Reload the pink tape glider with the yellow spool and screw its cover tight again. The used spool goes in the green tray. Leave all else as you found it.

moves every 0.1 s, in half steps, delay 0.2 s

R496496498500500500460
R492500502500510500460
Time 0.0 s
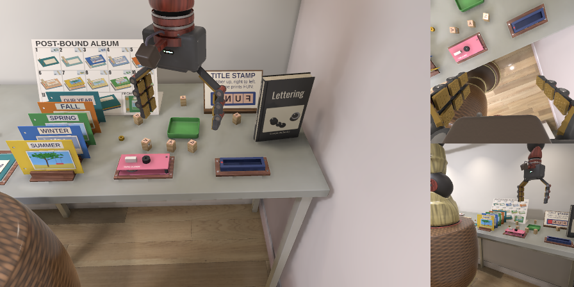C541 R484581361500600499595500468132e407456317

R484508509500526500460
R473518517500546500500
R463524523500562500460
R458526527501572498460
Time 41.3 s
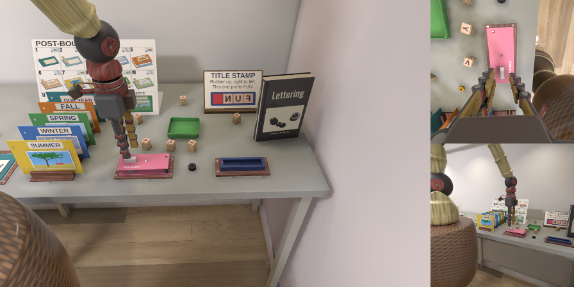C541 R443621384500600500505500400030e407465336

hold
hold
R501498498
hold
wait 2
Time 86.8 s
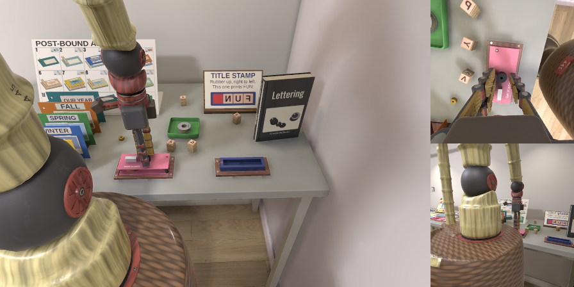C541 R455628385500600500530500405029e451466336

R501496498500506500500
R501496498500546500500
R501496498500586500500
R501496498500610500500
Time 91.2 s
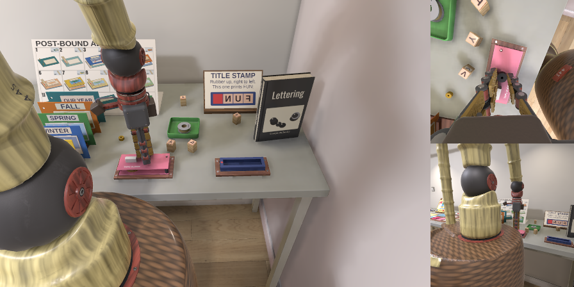C541 R454628385500600500522500402020e451466336

R501498498501614503500
R501498498501614503500
R502498496500608500510
R502498496500572500509
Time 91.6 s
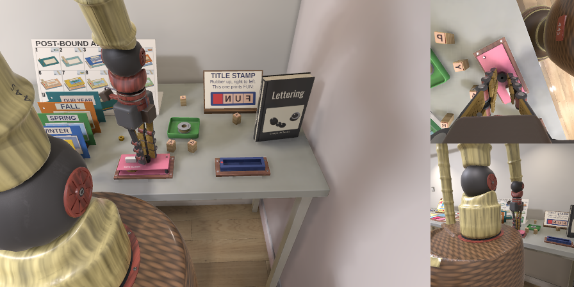C541 R454628385500600500445500416020e451466336

R501498498500534500500
R501498498500510500500
hold
hold
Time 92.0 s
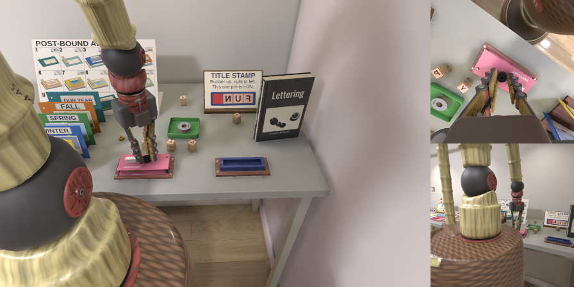C541 R454628385500600500420500439024e451466337

hold
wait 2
R502496496500456500500
R502496496500410500500
R501496498500386500500
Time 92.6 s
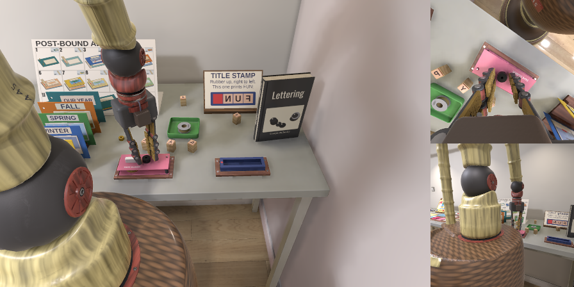C541 R454628385500600500422500437029e451466337

R501498498500386500500
R501498498500386500500
R502498496500392500486
R502496496500426500500
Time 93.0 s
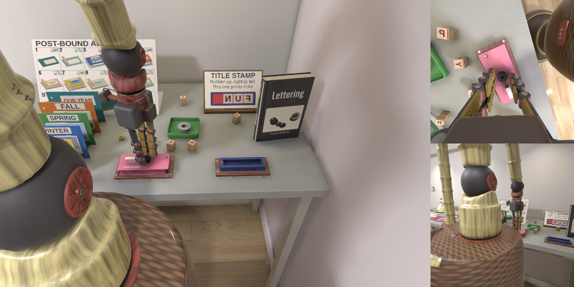C541 R454628385500600500480500402029e451466337

R502496496500466500500
R501496498500490500500
R501496498500506500500
R501496498502546501500
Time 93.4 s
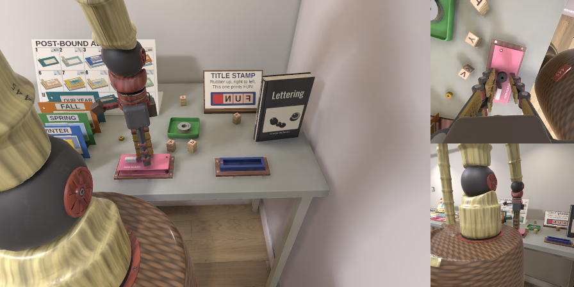C541 R455628385500600500534500406027e451466337

R501498498502588501500
R501498498500610500500e498504499
R501498498500614500500
R501498498500614500500
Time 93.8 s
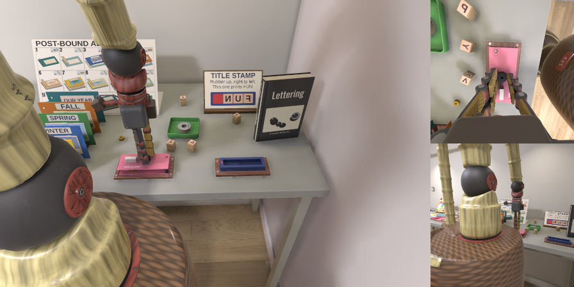C541 R455628385500600500503500400020e451466337

R501498498502608501510
R502498496502574501509
R502498496500534500500
R502498496500510500500
